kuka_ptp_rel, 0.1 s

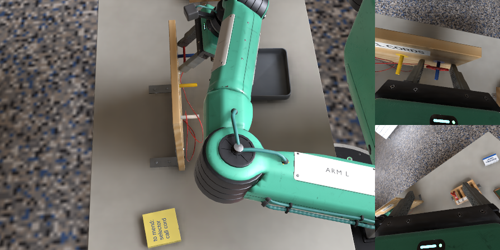R joints 83 127 -53 125 -68 63 31, 344 -569 368, 77 4 -64, -27 -88 -38, 110. L joints 101 -11 -93 97 -117 93 -75, 493 -213 185, 62 -4 -79, -6 -100 0, 58. Torso joints 602. Base. Camera 529 452 1122, -2 -46 -89, -99 11 -4

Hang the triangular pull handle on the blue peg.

L: PTP_REL {A1 -0.01, A2 -0.06, A3 -0.01, A4 -0.05, A5 0.00, A6 0.00, A7 0.01}
L: GRIP(67.5)
